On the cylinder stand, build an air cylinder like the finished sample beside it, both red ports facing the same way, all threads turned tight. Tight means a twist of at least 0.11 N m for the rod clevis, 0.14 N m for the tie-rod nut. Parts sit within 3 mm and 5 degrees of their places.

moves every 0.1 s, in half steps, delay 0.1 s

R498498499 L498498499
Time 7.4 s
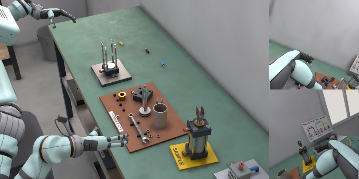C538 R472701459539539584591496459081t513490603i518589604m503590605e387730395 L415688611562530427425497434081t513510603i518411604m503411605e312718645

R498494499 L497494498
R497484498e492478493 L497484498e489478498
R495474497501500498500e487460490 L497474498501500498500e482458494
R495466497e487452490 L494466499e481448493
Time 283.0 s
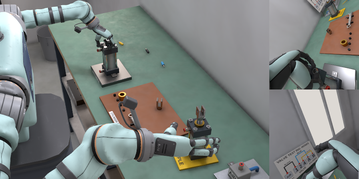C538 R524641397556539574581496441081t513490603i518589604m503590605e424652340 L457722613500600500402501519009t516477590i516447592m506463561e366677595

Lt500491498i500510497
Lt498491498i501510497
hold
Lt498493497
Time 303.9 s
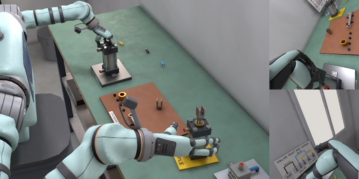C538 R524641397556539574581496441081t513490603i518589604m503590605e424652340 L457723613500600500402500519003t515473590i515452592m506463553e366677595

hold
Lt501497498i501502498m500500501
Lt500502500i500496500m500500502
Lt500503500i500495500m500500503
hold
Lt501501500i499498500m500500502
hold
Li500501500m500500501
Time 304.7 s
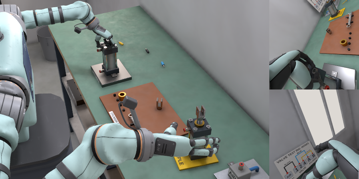C538 R524641397556539574581496441081t513490603i518589604m503590605e424652340 L457723613500600500402501519008t516476590i515447591m506463556e366677595

Lt501497499i501504499m500500501
Lt500493498i501509498
Lt500490497i502511497m500500501
Lt498492498
Lm500500501
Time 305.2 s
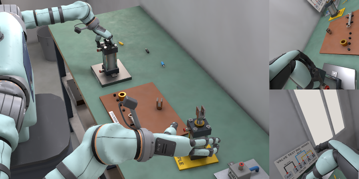C538 R524641397556539574581496441081t513490603i518589604m503590605e424652340 L457723613500600500402501519004t516473590i515452591m506463557e366677595

Lt498492497i501508496
hold
Lt498491497i501508496
hold
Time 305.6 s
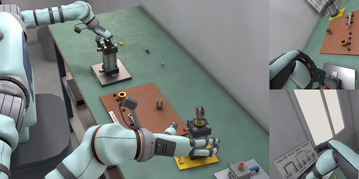C538 R524641397556539574581496441081t513490603i518589604m503590605e424652340 L457723613501600500402501519003t514473591i516452592m506463558e366677595

Lt499490496i502509496
Lt499490496
hold
Lt498499500i502500500m500500501
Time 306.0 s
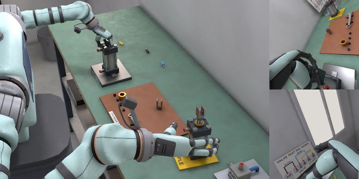C538 R524641397556539574581496441081t513490603i518589604m503590605e424652340 L456723613501600500402501519001t510472591i521454592m506463558e366677595

Lt497502500i503497500
Lt497503500i503496500
Lt500503500i500496500
Lt505503500i496495500
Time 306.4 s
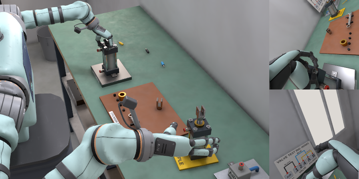C538 R524641397556539574581496441081t513490603i518589604m503590605e424652340 L457723613501600500402501519002t506473591i524453591m506463559e366677595

Lt509503500i492496500
Lt509502500i492497500
Lt506499499i495502499
Lt503495498i499507498
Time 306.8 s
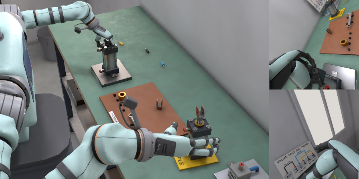C538 R524641397556539574581496441081t513490603i518589604m503590605e424652340 L457723613500600500402501519008t513476591i517447592m506463559e366677595

Lt501491497i501510497
Lt499491498i502510497
Lt498492498
Lt498491497
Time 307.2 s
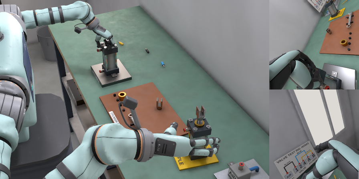C538 R524641397556539574581496441081t513490603i518589604m503590605e424652340 L457723613500600500402501519004t516474590i515451591m506463559e366677595

hold
Lt499491497i501508496
hold
Lt499490497i502509496
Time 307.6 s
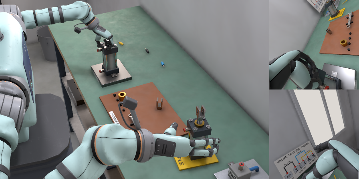C538 R524641397556539574581496441081t513490603i518589604m503590605e424652340 L457723613500600500402500519003t513473591i517452592m506463559e366677595

hold
Lt500490496
Lt498498500i501501500
Lt497501500i501498500
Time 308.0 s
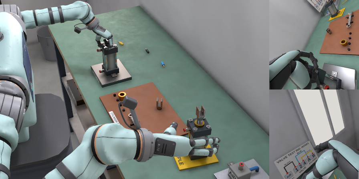C538 R524641397556539574581496441081t513490603i518589604m503590605e424652340 L456723613501600500402501519000t509472591i522455592m506463559e366677595

Lt496503500i502496500
Lt498502500i501496500
Lt503503499i498495500
Lt508503500i494496500
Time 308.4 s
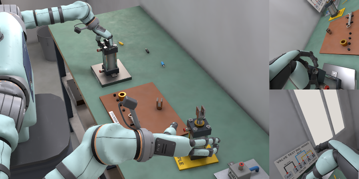C538 R524641397556539574581496441081t513490603i518589604m503590605e424652340 L457723613501600500402501519003t506473591i524452592m506463559e366677595

Lt510503500i491497500
Lt508501500i494500500
Lt504497499i497504499
Lt501492498i500509498
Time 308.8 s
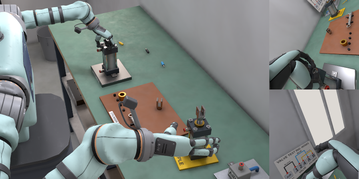C538 R524641397556539574581496441081t513490603i518589604m503590605e424652340 L457723613500600500402501519008t515476591i516448592m506463559e366677595

Lt500490497i501510497
Lt498492498
Li502508496
Lt498492497
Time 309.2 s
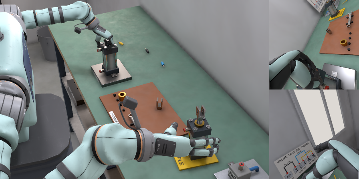C538 R524641397556539574581496441081t513490603i518589604m503590605e424652340 L457723613500600500402500519003t516473590i515452592m506463559e366677595

Lt498492497i502508496
Lt498492497
Lt497492497i501508496
Lt498491497
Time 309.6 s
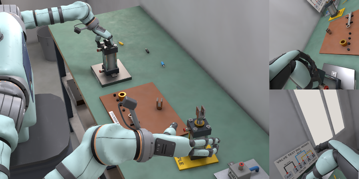C538 R524641397556539574581496441081t513490603i518589604m503590605e424652340 L456723613500600500402501519001t514472591i517453592m506463559e366677595

hold
hold
Lt496500500i504499500
Lt494503500i505497500
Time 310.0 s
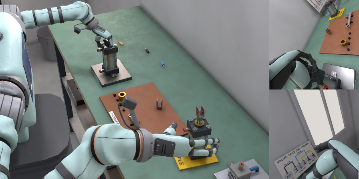C538 R524641397556539574581496441081t513490603i518589604m503590605e424652340 L456723613501600500402501519000t511471591i519455592m506463559e366677594

Lt495503499i505496500
Lt500502499i501496500
Lt505502499i495496500
Lt509502500i491496500
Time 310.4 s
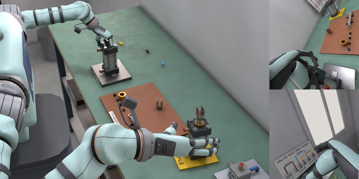C538 R524641397556539574581496441081t513490603i518589604m503590605e424652340 L457723613500600500402501519004t506474590i524451592m506463559e366677595

Lt508501500i492498500
Lt506498500i496504499
Lt502494498i499508497
Lt501491498i501511497
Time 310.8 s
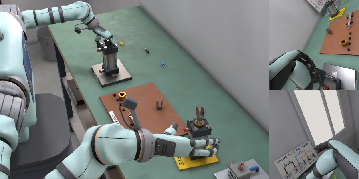C538 R524641397556539574581496441081t513490603i518589604m503590605e424652340 L457723613500600500402501519008t515475590i515448592m506463559e366677595

Lt499492497
Li502508497
Lt498492497i502508496
hold
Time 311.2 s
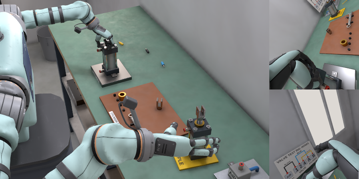C538 R524641397556539574581496441081t513490603i518589604m503590605e424652340 L457723613501600500402501519003t515473591i515452592m506463559e366677595

Lt498491497
Lt498491497i501509496
Lt498490497
Li501509496
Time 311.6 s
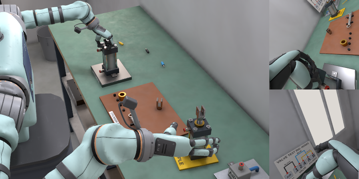C538 R524641397556539574581496441081t513490603i518589604m503590605e424652340 L457723613501600500402501519003t513473591i517452592m506463559e366677595

hold
Lt497498499i503502499
Lt496501499i504499499
Lt496502500i504497500
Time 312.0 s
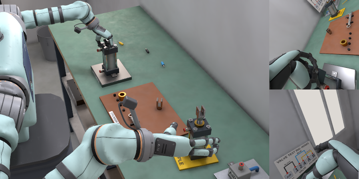C538 R524641397556539574581496441081t513490603i518589604m503590605e424652340 L456723613501600500402501519001t509472591i521454592m506463559e366677595

Lt499502500i501496500
Lt504503500i497495500
Lt508503500i492496500
Lt510503500i492497500
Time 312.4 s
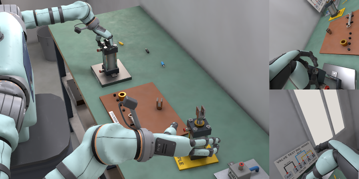C538 R524641397556539574581496441081t513490603i518589604m503590605e424652340 L457723613500600500402500519005t507474591i523450592m506463559e366677595

Lt507500499i494501499
Lt503496499i498506499
Lt501491497i501510497
Lt501490497i502510497
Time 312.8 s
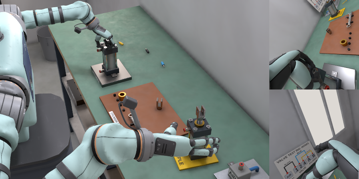C538 R524641397556539574581496441081t513490603i518589604m503590605e424652340 L457723613500600500402501519006t516475590i515449591m506463559e366677595

Lt499492498
Lt498491497
Li501509496
Lt498491496
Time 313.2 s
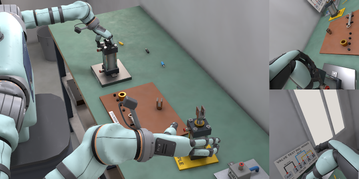C538 R524641397556539574581496441081t513490603i518589604m503590605e424652340 L457723613500600500402501519004t515474591i516452592m506463559e366677595

Lt499491496i502509495
Lt499490496i502509496
hold
Lt500490497
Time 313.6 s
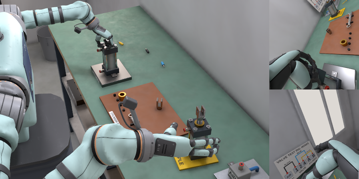C538 R524641397556539574581496441081t513490603i518589604m503590605e424652340 L457723613500600500402501519002t512473591i518452592m506463559e366677595

hold
Lt497500499i504500499
Lt496502499i505498499
Li504497499
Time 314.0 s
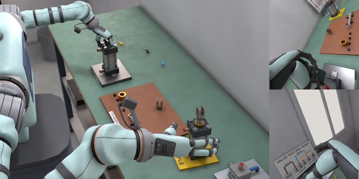C538 R524641397556539574581496441081t513490603i518589604m503590605e424652340 L456723613501600500402501519001t509472591i520453592m506463559e366677595

Lt501502500i499496500
Lt506503500i494496500
Lt509503500i491497500
Lt508501500i493499500
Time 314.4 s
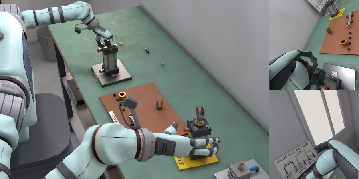C538 R524641397556539574581496441081t513490603i518589604m503590605e424652340 L457723613500600500402500519006t508474590i522449592m506463559e366677595

Lt505498499i497503499
Lt502493498i500508498
Lt501490497i502511497
Lt499491498
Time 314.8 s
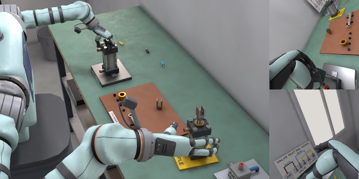C538 R524641397556539574581496441081t513490603i518589604m503590605e424652340 L457723613500600500402501519006t516475590i515449591m506463559e366677595

Lt498491497
Li501509496
Lt498491496i501509495
Lt498490496
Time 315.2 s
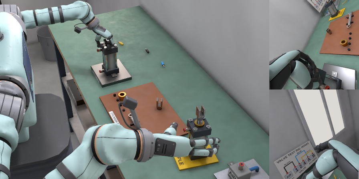C538 R524641397556539574581496441081t513490603i518589604m503590605e424652340 L457723613501600500402501519004t515474591i516451592m506463559e366677595

Li502509495
Lt499489496
Li501509496
Li499509496
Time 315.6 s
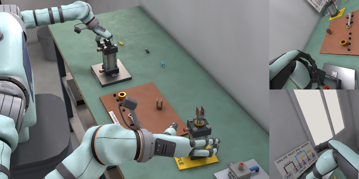C538 R524641397556539574581496441081t513490603i518589604m503590605e424652340 L457723613501600500402501519002t510473591i519453592m506463559e366677595

Lt498499500i503501500
Lt496502500i503498500
Li503497500
Lt500502500i501496500
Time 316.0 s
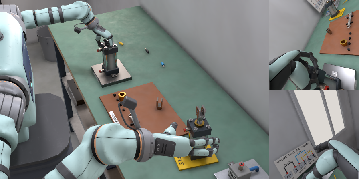C538 R524641397556539574581496441081t513490603i518589604m503590605e424652340 L456723613501600500402501519001t508472591i522454592m506463559e366677595

Lt505503500i496496500
Lt509503500i492496500
Lt509502500i492497500
Lt506499499i495502499
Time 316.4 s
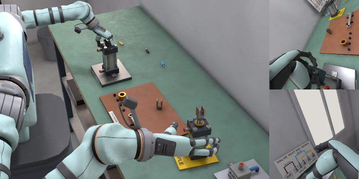C538 R524641397556539574581496441081t513490603i518589604m503590605e424652340 L457723613500600500402501519007t511475591i520448592m506463559e366677595

Lt502495498i498508497
Lt501491497i501511496
Lt498491498i501510497
hold
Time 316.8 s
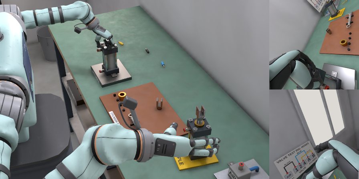C538 R524641397556539574581496441081t513490603i518589604m503590605e424652340 L457723613501600500402501519005t516474590i515451591m506463559e366677595

Lt498491497i502509496
Lt498491496
hold
Lt498490496i502509495
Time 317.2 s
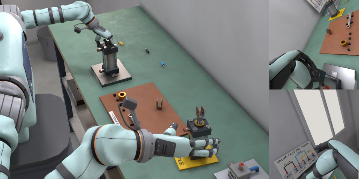C538 R524641397556539574581496441081t513490603i518589604m503590605e424652340 L457723613501600500402501519004t515473591i516452592m506463559e366677595

Lt498490496
Lt498490496
Lt499490496i498508496
Lt497498500i501501500
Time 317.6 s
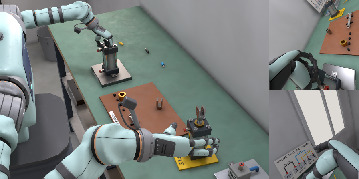C538 R524641397556539574581496441081t513490603i518589604m503590605e424652340 L456723613501600500402501519001t511472591i521454592m506463559e366677595

Lt496501500i503498500
Lt495502500i503496500
Lt498502499i502496500
Lt503502499i498495500
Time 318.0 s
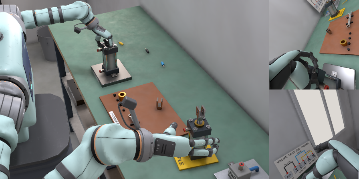C538 R524641397556539574581496441081t513490603i518589604m503590605e424652340 L456723613501600500402501519002t507473591i523453591m506463559e366677595

Lt508503500i494496500
Lt510503500i492497500
Lt508501500i494500500
Lt504497499i497504499
